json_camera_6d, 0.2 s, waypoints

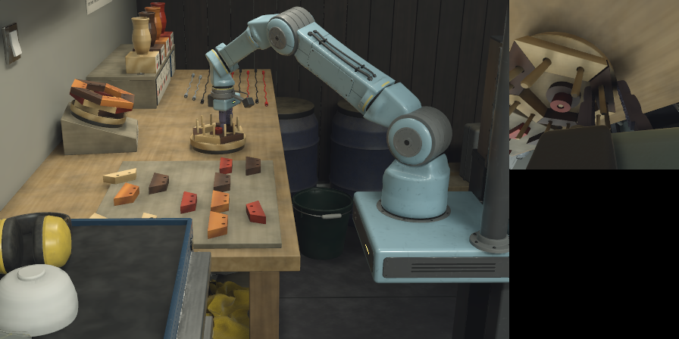R -90 -126 1982, 1 94 34, 40 -31 86, 31. Camera 603, 0 -94 -34
{"arm": {"position": [-0.090, -0.126, 1.982], "rotation": [-0.918, -0.123, 0.378, 0.397, -0.314, 0.863], "gripper": 0.031}}

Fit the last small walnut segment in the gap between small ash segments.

{"arm": {"position": [-0.091, -0.148, 1.973], "rotation": [-0.918, -0.123, 0.378, 0.397, -0.315, 0.862], "gripper": 0.031}}
